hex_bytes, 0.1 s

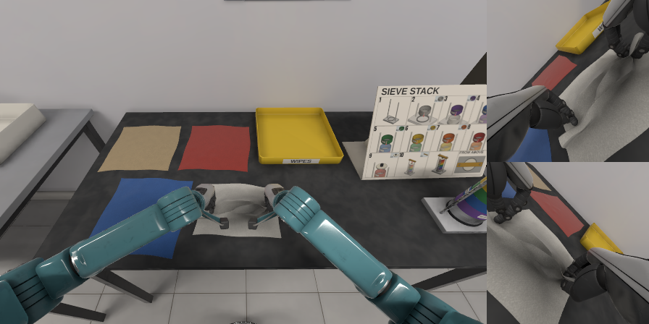R 82 558 306, 0 100 0, -7 0 100, 0, tips 17 49 120, 21 62 124, 5 63 124. L -102 558 306, 0 100 0, -7 0 -100, 0, tips 12 -60 119, 22 -46 122, 4 -68 124. Base. Head 0 48. Camera 1352, 0 74 67, 100 0 0

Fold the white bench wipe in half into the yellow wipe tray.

800800800800800800FFF800800800800800800800800800800800800800800800FFF8008008007FD80F8017FF8197F8800800800800800
